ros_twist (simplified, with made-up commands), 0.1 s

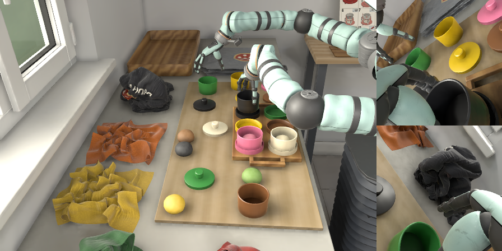R 690 -336 114, -1 1 -100, 98 22 0, 81, tips 13 -11 103, 20 87 105, 5 90 106. L 547 -141 100, 0 1 -100, -46 89 1, 73, tips 12 3 105, 20 -83 106, 5 -82 106. Base. Camera 603 987 690, 12 -84 -53, -99 -11 -5

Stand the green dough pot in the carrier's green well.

right_twist: {linear: {x: 0.034, y: -0.052, z: -0.077}, angular: {x: 0.00, y: 0.00, z: 0.00}}
right_gripper: {position: 0.081}
right_thumb: {thumb_x: 0.000, thumb_y: 0.000, thumb_z: 0.000}
right_index: {index_x: 0.000, index_y: 0.000, index_z: 0.000}
right_middle: {middle_x: 0.000, middle_y: 0.000, middle_z: 0.000}
left_twist: {linear: {x: 0.000, y: 0.000, z: 0.000}, angular: {x: 0.00, y: 0.00, z: 0.00}}
left_gripper: {position: 0.058}
left_thumb: {thumb_x: 0.000, thumb_y: 0.000, thumb_z: 0.000}
left_index: {index_x: 0.000, index_y: 0.000, index_z: 0.000}
left_middle: {middle_x: 0.000, middle_y: 0.000, middle_z: 0.000}
cmd_vel: {linear: {x: 0.000, y: 0.000}, angular: {z: 0.00}}
